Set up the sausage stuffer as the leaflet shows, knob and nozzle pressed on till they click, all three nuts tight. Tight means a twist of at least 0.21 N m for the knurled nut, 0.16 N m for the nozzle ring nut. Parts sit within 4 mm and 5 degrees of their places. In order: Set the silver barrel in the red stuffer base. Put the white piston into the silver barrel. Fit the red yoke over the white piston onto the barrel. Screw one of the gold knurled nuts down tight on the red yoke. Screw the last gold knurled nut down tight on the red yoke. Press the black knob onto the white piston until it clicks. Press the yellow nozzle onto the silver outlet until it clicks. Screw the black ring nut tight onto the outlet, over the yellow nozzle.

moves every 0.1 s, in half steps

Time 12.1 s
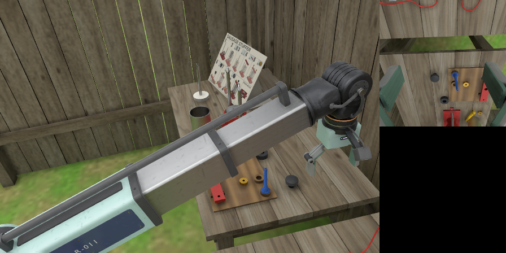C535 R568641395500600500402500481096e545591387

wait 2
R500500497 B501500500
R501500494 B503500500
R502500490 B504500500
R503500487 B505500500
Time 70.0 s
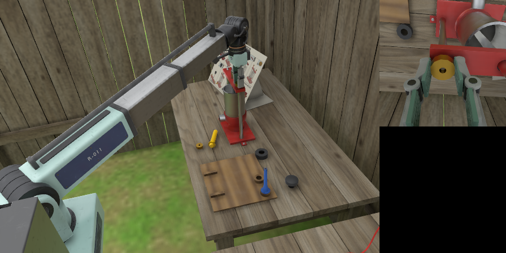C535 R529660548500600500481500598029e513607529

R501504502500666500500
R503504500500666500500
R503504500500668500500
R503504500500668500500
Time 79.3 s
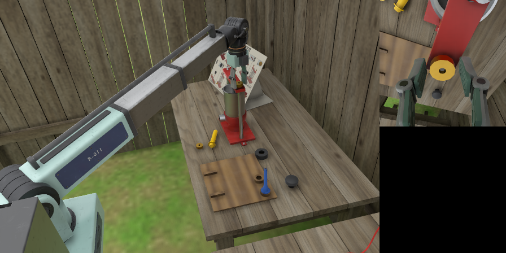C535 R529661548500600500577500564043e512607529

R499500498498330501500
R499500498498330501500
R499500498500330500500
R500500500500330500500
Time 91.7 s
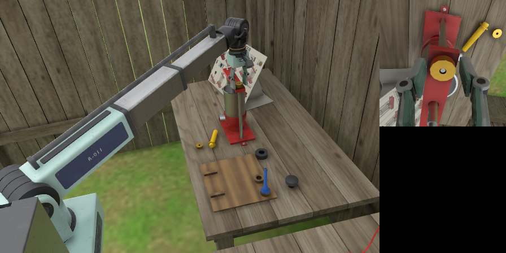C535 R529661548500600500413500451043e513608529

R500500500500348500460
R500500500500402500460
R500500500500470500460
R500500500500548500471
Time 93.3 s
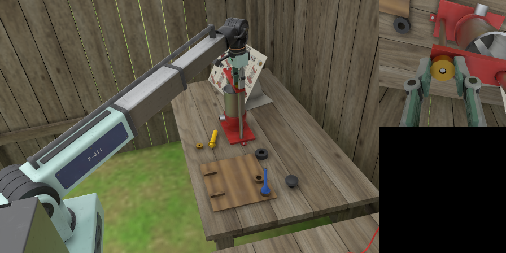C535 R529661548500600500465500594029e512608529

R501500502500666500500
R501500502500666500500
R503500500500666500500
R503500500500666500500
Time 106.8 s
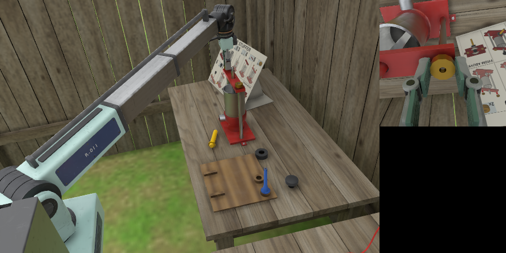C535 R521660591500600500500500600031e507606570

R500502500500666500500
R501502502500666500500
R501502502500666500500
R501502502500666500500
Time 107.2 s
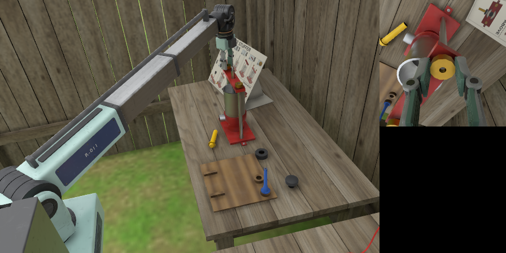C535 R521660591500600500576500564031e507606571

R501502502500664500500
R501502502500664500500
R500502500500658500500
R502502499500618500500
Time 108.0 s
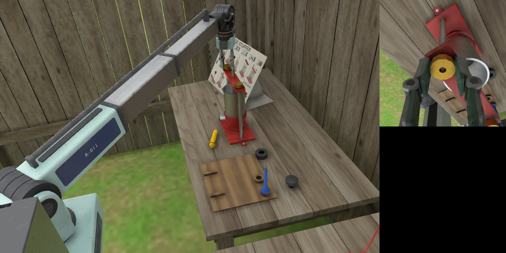C535 R521660591500600500594500465031e507606570

hold
hold
R501502502500482500512
R501502502500460500500
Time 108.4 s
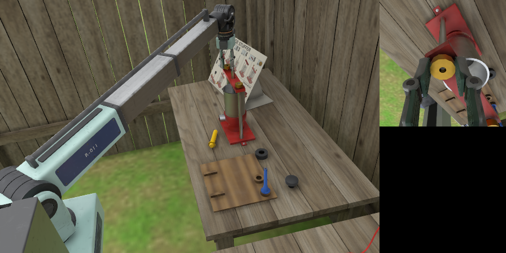C535 R521660591500600500595500468034e507606570

R501502502500420500500
R500500500500384500500
R499498498500356500500
R499500498500342500500
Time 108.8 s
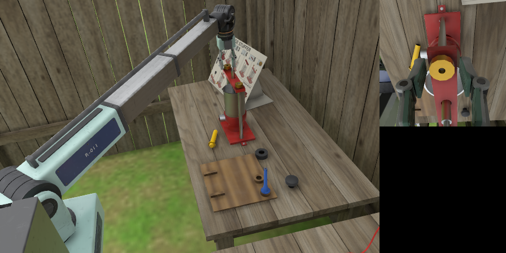C535 R521660591500600500597500526043e507606571

R499500498500336500500
R498500501500334500500
R498500501500334500500
R500500500500334500500
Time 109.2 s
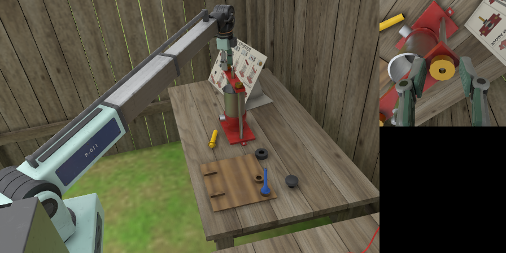C535 R521660591500600500543500590043e507606571

R500500500500334500500
R499500498500334500500
R499500498500334500500
R499500498500334500500
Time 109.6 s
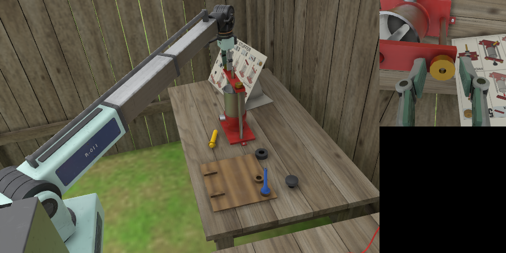C535 R520660591500600500458500591043e507606570

R500500500500336500500
R500500500498336501500
R500500500498334501500
R502500499500334500500
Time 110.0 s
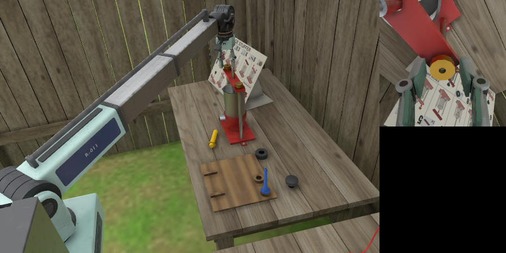C535 R520660591500600500404500526043e507606570

R502500499500334500500
R502500499500334500500
R500500500500334500500
R500500500500334500500
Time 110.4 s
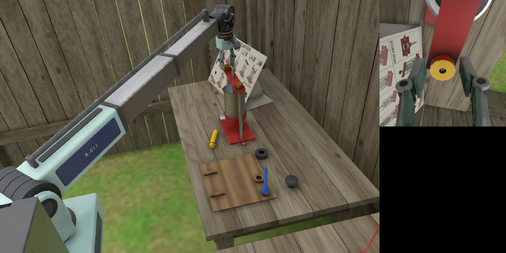C535 R521660591500600500418500443043e507606570

R500500500500334500500
R500500500500334500500
R501500502500334500500
R501500502500334500500
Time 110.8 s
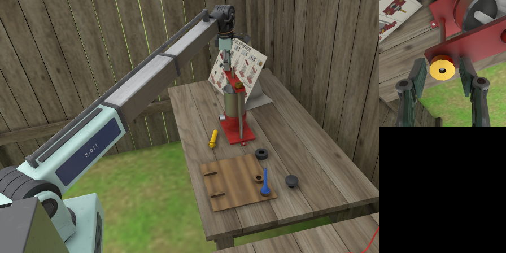C535 R521660591500600500491500400043e507606570

R501500502500334500500
R500500500500342500500
R500500500500384500500
R500500500500430500500
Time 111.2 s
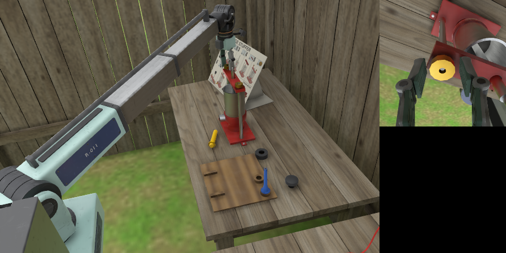C535 R521660591500600500562500422043e507606570

hold
hold
hold
hold
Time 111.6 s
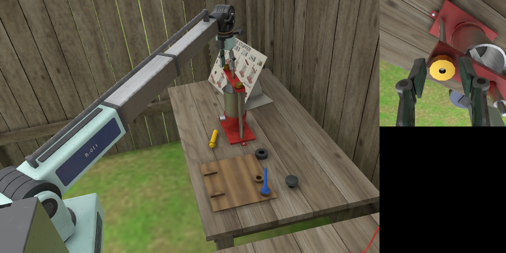C535 R521660591500600500569500427043e507606570

R500500500500518500460
R500500500500540500460
R500500500500580500460
R499500498500616500500
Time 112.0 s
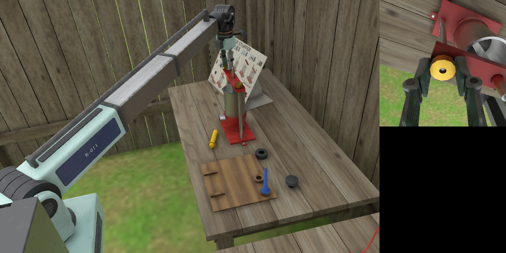C535 R521660591500600500550500413031e507606570

R500500497500644500469
R499500498500658500500
R499500498500664500500
R499500498500666500500
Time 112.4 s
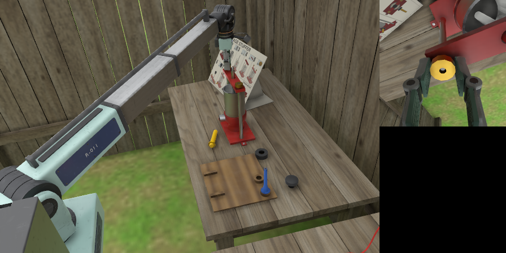C535 R521660591500600500471500404031e507606570

R499500498500666500500
R499500498500666500500
R499500498500666500500
R500500500500666500500
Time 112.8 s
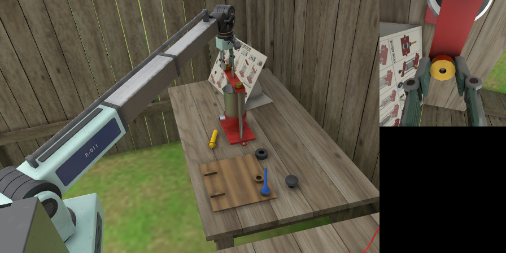C535 R521660591500600500408500461031e507606570

R498500501500666500500
R498500501500666500500
R498500501500666500500
R498500501500666500500
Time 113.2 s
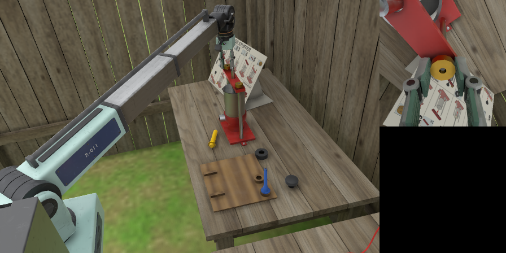C535 R521660591500600500411500546031e507606570

R501500502500666500500
R501500502500666500500
R501500502500666500500
R501500502500666500500
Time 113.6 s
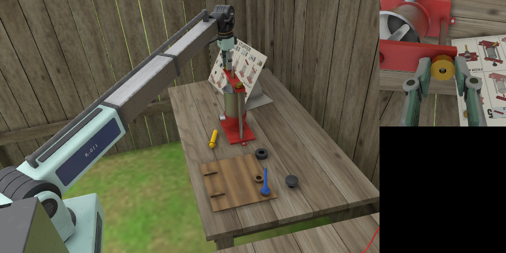C535 R520660591500600500478500597031e507607570

R501500502500666500500
R501500502500666500500
R501500502500666500500
R503500500500666500500
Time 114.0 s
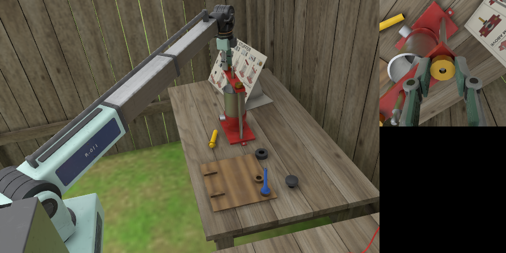C535 R521660591500600500560500580031e507607570

R503500500500666500500
R503500500500666500500
R502500499500666500500
R502500499500658500500
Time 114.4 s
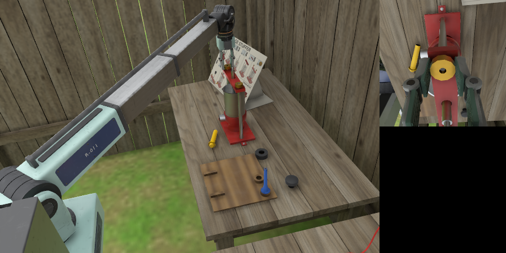C535 R521660591500600500600500505031e507607570

R502500499500618500500
hold
hold
hold
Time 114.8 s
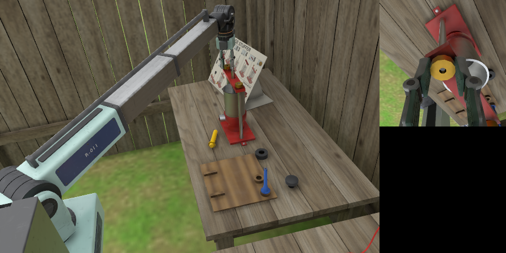C535 R521660591500600500594500466031e507607570

R502500499500504500500
hold
hold
R502500499500482500512
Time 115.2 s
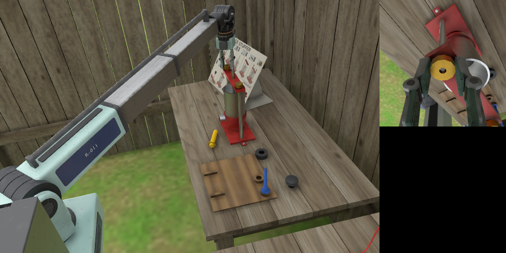C535 R521660591500600500594500465031e507607570

R502500499500460500500
R500500500500418500500
R500500500500380500500
R498500501500352500500
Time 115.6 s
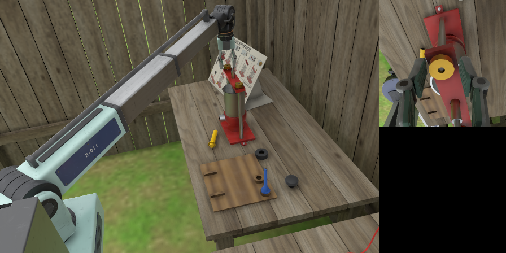C535 R521660591500600500600500507043e507607570

R498500501500338500500
R500500500500332500500
R498500501500330500500
R497500500500330500500
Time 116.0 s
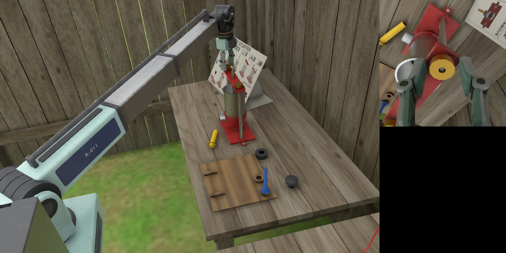C535 R521660591500600500559500581043e507607570

R499500498500330500500
R499500498500330500500
R500500500500330500500
R500500500500330500500
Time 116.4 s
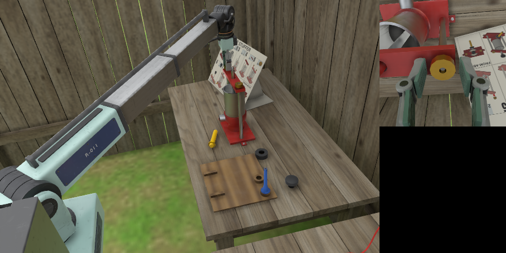C535 R521660591500600500474500596043e507607570

R500500500500330500500
R500500500500330500500
R500500500499328498500
R500500500499328498500
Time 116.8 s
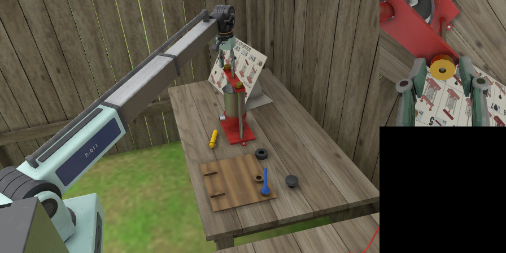C535 R521660591500600500408500539043e507607570

R500500500499330498500
R502500499500330500500
R502500499500330500500
R502500499500330500500
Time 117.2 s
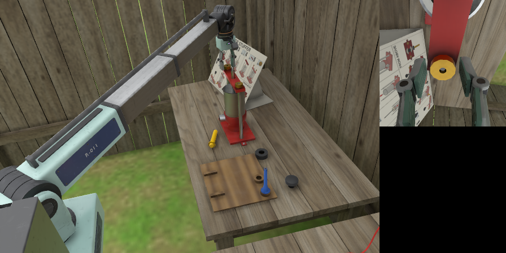C535 R521660591500600500412500453043e507607570

R500500500500330500500
R500500500500330500500
R500500500500340500460
R500500500500396500460
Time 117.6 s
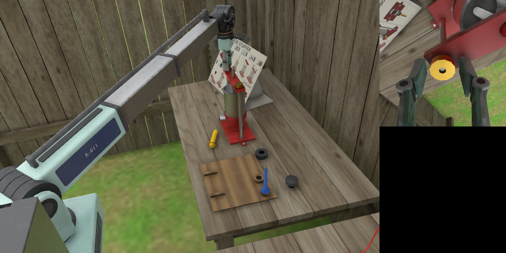C535 R521660591500600500480500402042e507607570

R500500500500468500460
R500500500500548500463
R499500498500608500500
R499500498500644500500
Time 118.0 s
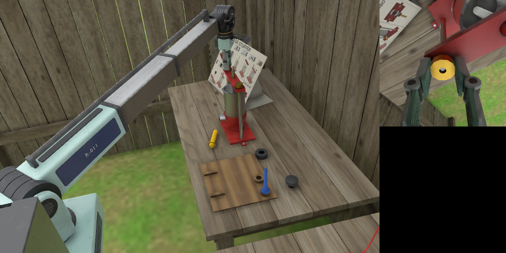C535 R521660591500600500460500408029e507607570

R499500498500662500500
R499500498500668500500
R500500500500670500500
R500500500500670500500
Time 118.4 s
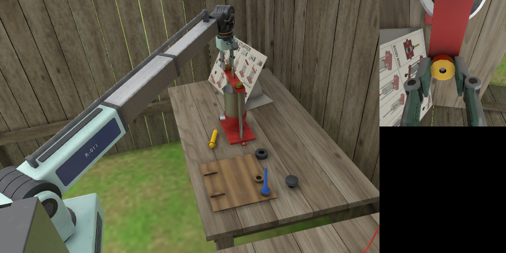C535 R521661591500600500404500472029e507607570

R498500501500670500500
R498500501500670500500
R498500501500670500500
R500500500500670500500
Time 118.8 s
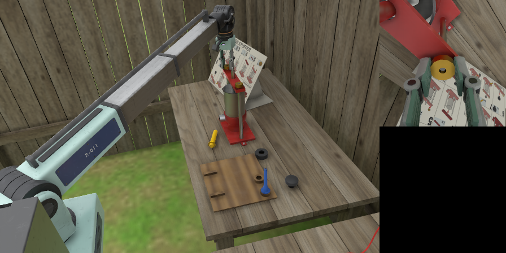C535 R521661591500600500418500557029e507607570

R501500502500670500500
R501500502500672500500
R501500502500672500500
R501500502500672500500
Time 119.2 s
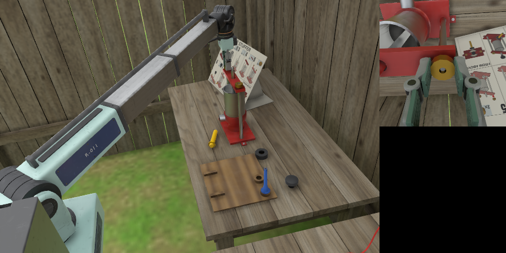C535 R520661591500600500494500600029e507607570

R501500502500670500500
R501500502500670500500
R501500502500670500500
R503500500500670500500
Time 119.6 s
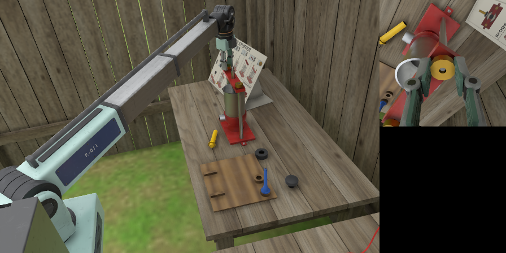C535 R521661591500600500574500567029e507607570

R503500500500670500500
R502500499500670500500
R502500499500662500500
R502500499500622500500
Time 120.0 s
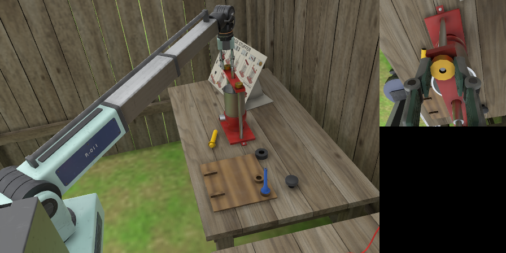C535 R521661591500600500599500486029e507607570

hold
hold
R502500499500512500500
hold
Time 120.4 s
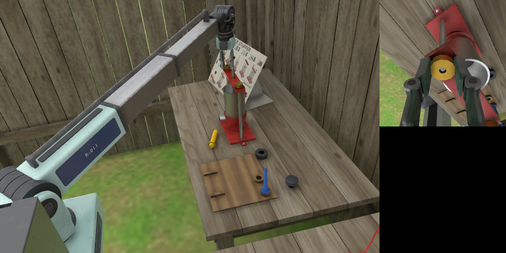C535 R521661591500600500594500465029e507607570

hold
hold
R500500500500482500514
R500500500500460500500
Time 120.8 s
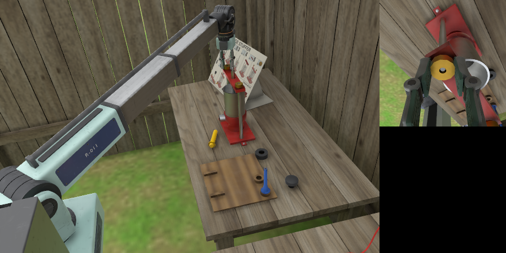C535 R521661591500600500595500468029e507607570

R500500500500418500500
R500500500500380500500
R500500500500352500500
R498500501500338500500
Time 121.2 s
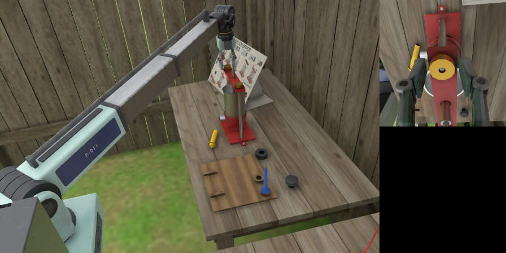C535 R521661591500600500596500527043e507607570

R500500500500332500500
R498500501500330500500
R500500500500330500500
R500500500500330500500
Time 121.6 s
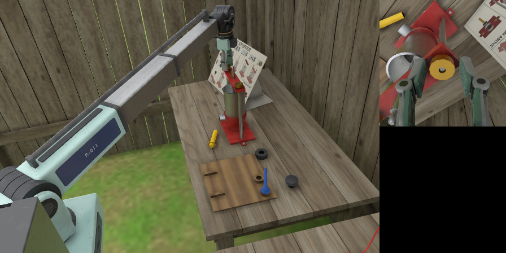C535 R521661591500600500539500592043e507607570

R499500498500330500500
R499500498500330500500
R499500498500330500500
R500500500500328500500
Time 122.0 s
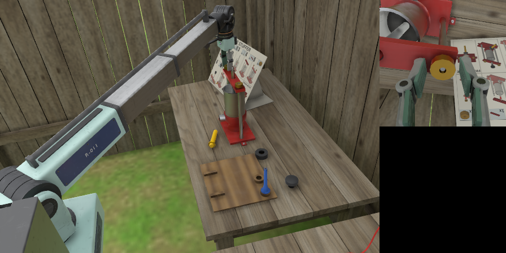C535 R521661591500600500453500588043e507607570

R500500500500328500500
R500500500500330500500
R500500500500330500500
R500500500500330500500
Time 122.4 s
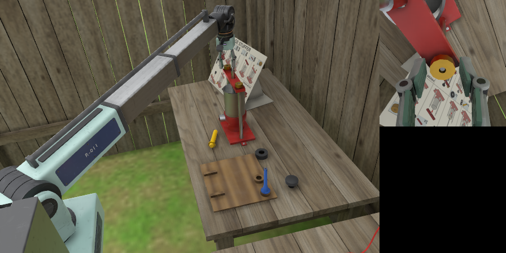C535 R521661591500600500402500518043e507607570

R502500499500330500500
R502500499500330500500
R502500499500330500500
R500500500500330500500
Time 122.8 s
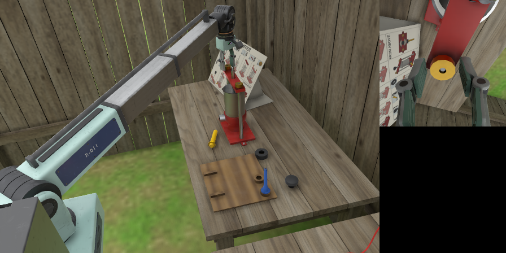C535 R521661591500600500425500434043e507607570

R500500500500330500500
R500500500500340500460
R500500500500396500460
R500500500500468500460
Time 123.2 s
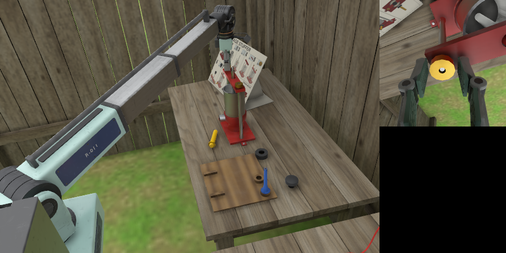C535 R521661591500600500489500401031e507607570

R500500500500548500461
R499500498500608500500
R499500498500644500500
R499500498500662500500
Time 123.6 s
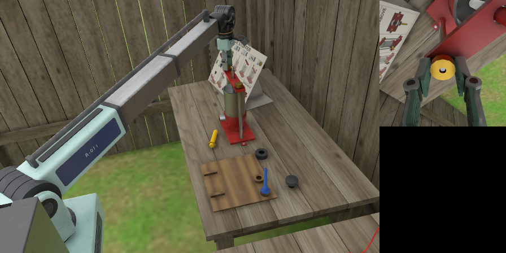C535 R521661591500600500442500419030e507607570

R499500498500668500500
R499500498500670500500
R500500500500670500500
R498500501500670500500
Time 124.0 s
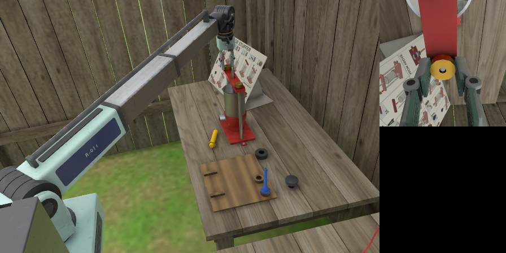C535 R521661591500600500400500494030e507607570

R498500501500670500500
R498500501500670500500
R500500500500670500500
R501500502500670500500
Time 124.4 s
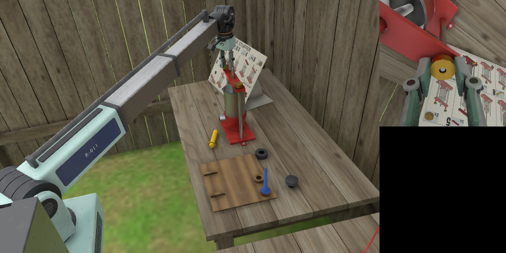C535 R521661591500600500433500574030e507607570

R501500502500670500500
R501500502500672500500
R501500502500672500500
R501500502500672500500
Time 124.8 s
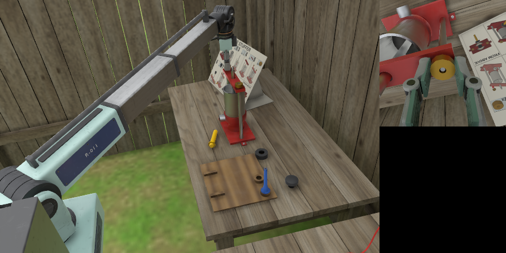C535 R521661591500600500516500599030e507607570

R501500502500670500500
R501500502500670500500
R501500502500670500500
R503500500500670500500
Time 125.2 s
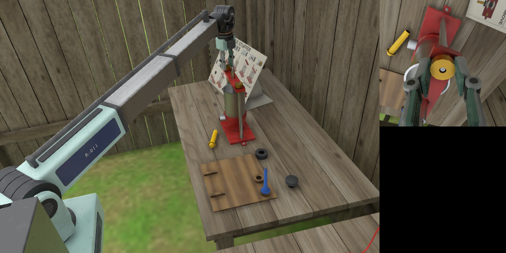C535 R521661591500600500587500549030e507607570

R502500499500670500500
R502500499500662500500
R502500499500622500500
hold
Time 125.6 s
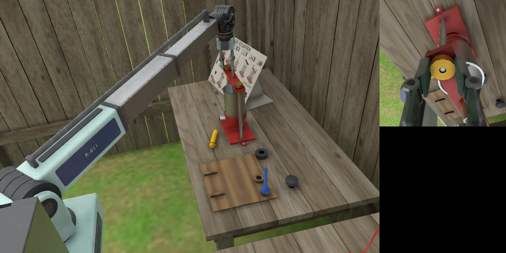C535 R521661591500600500596500473030e507607570

hold
R500500500500512500500
hold
hold
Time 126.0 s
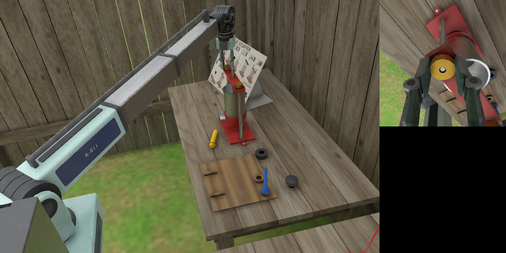C535 R521661591500600500594500465030e507607570

hold
R501500502500482500513
R501500502500460500500
R501500502500418500500
